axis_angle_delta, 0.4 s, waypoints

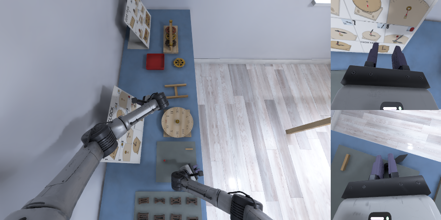R 196 -189 32, 34 -71 -62, -90 -44 1, 14. L 530 149 212, 9 71 -69, 99 -12 0, 36. Base. Head 0 69. Camera 216 0 984, 36 0 -93, 0 -100 0

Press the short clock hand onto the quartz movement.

right position: 2.0 0.7 2.3; rotation: 0.00 0.01 1.00 8.1; gripper: 0.0
